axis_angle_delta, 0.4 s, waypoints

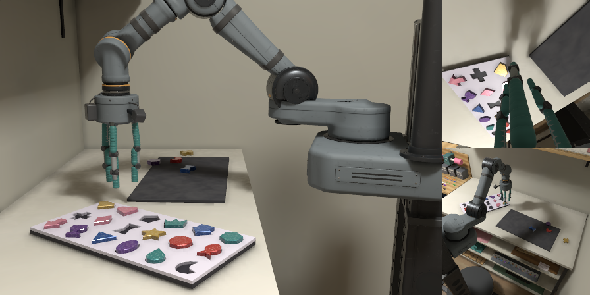R 599 125 899, 0 0 -100, 22 -97 0, 55. Base. Camera 73 1086 1197, 27 -94 -20, -96 -28 0

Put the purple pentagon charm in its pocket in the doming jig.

position: 3.1 -16.3 -0.1; rotation: 0.02 0.28 -0.96 1.5; gripper: 5.5
base: 0.0 0.0 0.0
